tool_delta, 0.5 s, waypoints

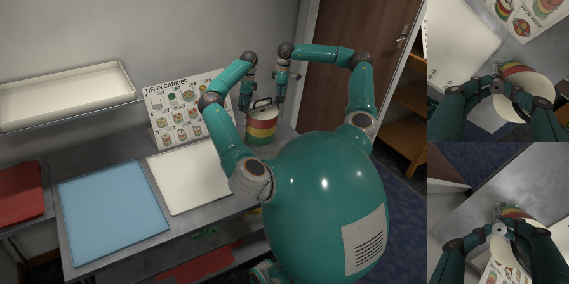R 299 841 1303, 0 100 0, -15 0 -99, 17, tips 0 -17 145, 12 17 146, -12 17 146. L 139 841 1226, 1 100 0, 42 -1 91, 17, tips 0 18 145, 12 -16 146, -12 -17 146. Base. Camera 1844, -1 65 76, 100 1 0

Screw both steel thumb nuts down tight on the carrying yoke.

R499500499500500439508t500497500i500504500m500504500 L502500500500500439505t500502500i500497500m500497500 B500500500
